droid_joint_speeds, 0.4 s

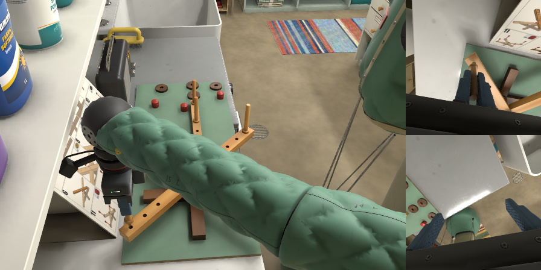R joints 110 59 -106 109 -80 88 -131, 733 -331 271, 0 0 -100, 0 -100 0, 110. L joints 111 81 -115 108 91 -85 44, 655 588 169, 0 0 -100, 31 -95 0, 11. Torso joints 701. Camera 399 1017 769, 17 -73 -66, -97 -24 1

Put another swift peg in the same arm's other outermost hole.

[0.00, 0.00, 0.00, 0.00, 0.00, 0.00, 0.00, 0.00, -0.01, 0.00, 0.00, 0.00, 0.00, 0.01, 0.00, 1.00, 0.000]
